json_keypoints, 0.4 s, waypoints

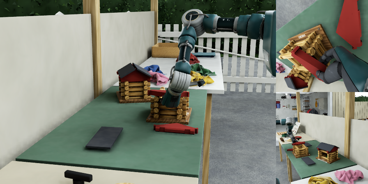R 487 -232 138, 42 -91 -1, 0 0 -100, 17, tips 15 31 124, 23 63 125, 6 62 125, -10 40 63, -21 39 57. Base. Camera 299 1320 524, 20 -95 -23, -98 -21 -1
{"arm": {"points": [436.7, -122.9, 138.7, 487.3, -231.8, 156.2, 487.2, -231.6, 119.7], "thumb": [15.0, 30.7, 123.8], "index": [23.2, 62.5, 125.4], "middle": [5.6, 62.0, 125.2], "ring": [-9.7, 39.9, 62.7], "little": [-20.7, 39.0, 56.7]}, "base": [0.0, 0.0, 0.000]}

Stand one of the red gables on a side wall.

{"arm": {"points": [437.9, -140.0, 176.0, 488.6, -249.3, 177.6, 488.5, -247.5, 155.8], "thumb": [17.3, 53.7, 115.1], "index": [21.6, 48.5, 120.5], "middle": [5.2, 49.0, 119.3], "ring": [-9.7, 39.9, 58.7], "little": [-20.7, 39.7, 53.2]}, "base": [0.1, 0.1, 0.000]}
